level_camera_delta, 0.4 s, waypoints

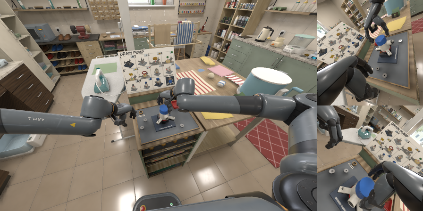R 36 451 432, -1 100 0, -55 -1 84, 69, tips 16 3 124, 27 90 125, 6 89 125, -13 40 66. L -158 458 338, 0 100 0, -45 0 -89, 42, tips 17 -17 123, 26 -76 124, 6 -76 124, -13 -40 67. Base. Head -6 46. Camera 619, 0 71 70, 100 0 0

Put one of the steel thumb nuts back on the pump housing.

R541464488500517500472t500516500i499487500m500487500r500500500 L500500500500500500501t500500500i500500500m500500500r500500499 B500500500 E499500
